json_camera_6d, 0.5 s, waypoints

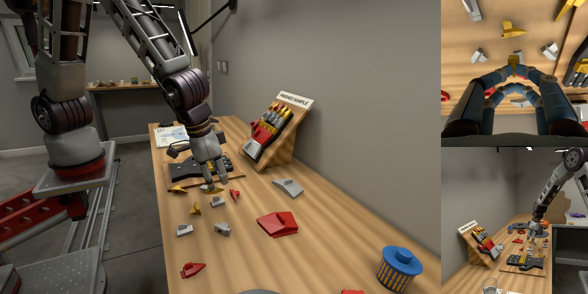R -10 92 560, 25 85 46, -24 -40 88, 0, tips 18 -8 145, 18 7 146, -18 5 145, -18 -5 145. Base. Camera 409, 0 -91 -43
{"arm": {"position": [-0.010, 0.092, 0.560], "rotation": [-0.937, 0.334, -0.108, -0.245, -0.403, 0.882], "gripper": 0.000, "thumb": [0.018, -0.008, 0.145], "index": [0.018, 0.007, 0.146], "middle": [-0.018, 0.005, 0.145], "ring": [-0.018, -0.005, 0.145]}, "base": [0.000, 0.000, 0.000]}

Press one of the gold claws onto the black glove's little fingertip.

{"arm": {"position": [0.025, 0.034, 0.683], "rotation": [-0.915, 0.369, -0.162, -0.313, -0.398, 0.862], "gripper": 0.000, "thumb": [0.018, 0.021, 0.126], "index": [0.018, -0.035, 0.114], "middle": [-0.018, -0.034, 0.114], "ring": [-0.018, 0.034, 0.114]}, "base": [0.000, 0.000, 0.000]}
